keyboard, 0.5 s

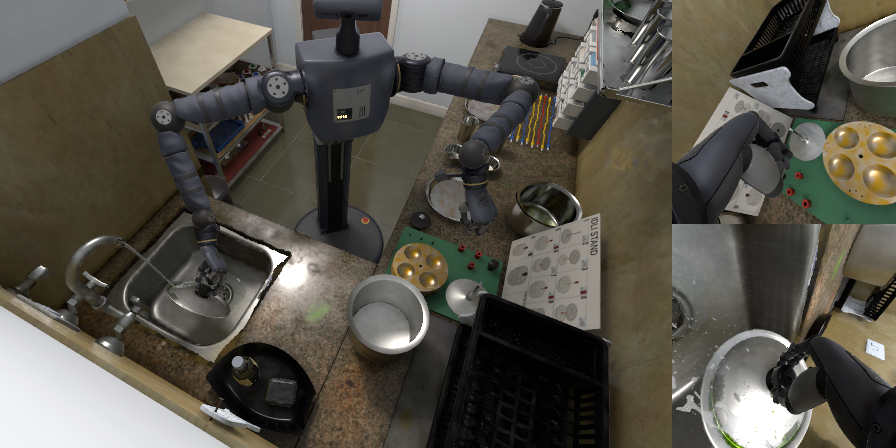R -408 987 458, -47 49 -73, 88 27 -39, 31, tips 15 27 124, 24 71 125, 6 74 125, -10 43 56, -22 42 51. L 382 784 546, 0 100 -1, -34 0 94, 0, tips 21 -44 80, 17 -47 124, 6 -44 75, -10 -40 66, -22 -39 60. Base. Camera 1028, 1 81 59, 100 -1 0

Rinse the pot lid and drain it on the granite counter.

R> d1 s2 k4 e6 l7 x15
